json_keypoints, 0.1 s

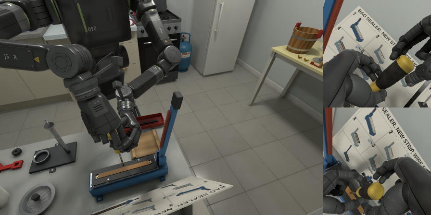R 549 -148 286, -18 -3 -98, 97 16 -18, 52, tips 15 13 124, 24 80 125, 6 80 125, -10 41 66, -22 39 60. L 547 -144 222, 53 -82 -20, -84 -54 -1, 22, tips 15 -29 124, 24 -66 125, 7 -65 125, -10 -43 56, -22 -42 51. Base. Camera 877 -176 659, -63 38 -68, 52 85 -1
{"right": {"points": [570.2, -144.2, 403.9, 513.9, -154.0, 292.4, 584.1, -142.5, 279.4], "thumb": [15.4, 12.9, 124.4], "index": [23.8, 80.3, 125.1], "middle": [6.0, 80.1, 125.4], "ring": [-9.8, 40.7, 66.2], "little": [-21.6, 39.3, 59.7]}, "left": {"points": [483.0, -44.8, 246.0, 529.0, -154.8, 221.3, 564.1, -132.4, 221.7], "thumb": [14.9, -29.1, 124.0], "index": [23.8, -66.4, 125.0], "middle": [6.5, -65.1, 124.9], "ring": [-10.5, -43.2, 55.7], "little": [-21.9, -41.5, 50.9]}, "base": [0.0, 0.0, 0.000]}

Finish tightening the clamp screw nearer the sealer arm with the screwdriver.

{"right": {"points": [564.1, -100.1, 402.8, 519.5, -135.0, 291.0, 575.0, -90.1, 278.3], "thumb": [15.5, 13.0, 124.4], "index": [23.8, 80.7, 124.8], "middle": [6.0, 80.3, 125.4], "ring": [-9.8, 40.8, 66.3], "little": [-21.5, 39.3, 59.8]}, "left": {"points": [472.3, -15.3, 245.0, 532.9, -116.7, 220.0, 554.1, -100.7, 220.5], "thumb": [16.9, -44.4, 119.4], "index": [22.9, -58.4, 123.0], "middle": [5.6, -57.0, 122.0], "ring": [-10.7, -43.5, 55.5], "little": [-21.5, -41.5, 50.9]}}
